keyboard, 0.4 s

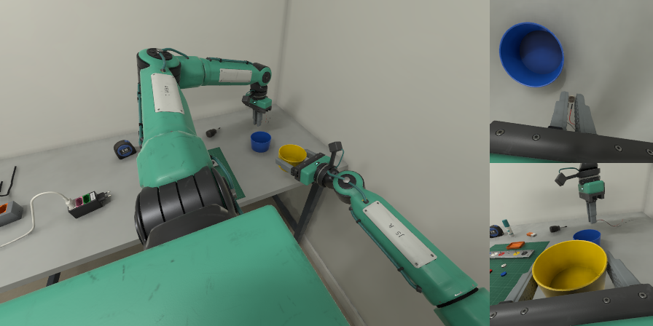R 150 419 484, -57 17 80, 82 -1 58, 88. L 55 456 758, 0 100 1, -71 0 71, 11. Camera 535, 0 68 73, 100 0 0

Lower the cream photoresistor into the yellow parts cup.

R> x10 L> d10 r87 s6 e16 x10
